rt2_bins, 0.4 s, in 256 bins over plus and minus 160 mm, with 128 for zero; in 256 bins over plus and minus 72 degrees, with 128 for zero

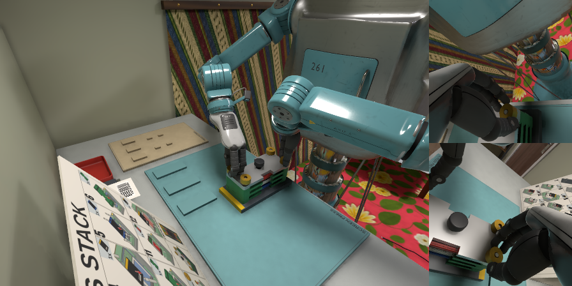R 453 -25 98, 0 0 -100, 36 93 0, 22, tips 12 29 124, 25 66 125, 6 67 125. L 314 27 98, 1 0 -100, 80 60 1, 22, tips 19 -28 124, 24 -66 125, 5 -65 125. Base. Camera 752 323 443, -49 -70 -52, -82 57 0

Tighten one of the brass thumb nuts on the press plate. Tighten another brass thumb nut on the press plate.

0 130 127 128 128 128 214 199 130 129 129 127 128 129 129 127 129 127 128 128 128 128 214 193 125 129 128 128 126 128 129 129 129 128 128 128
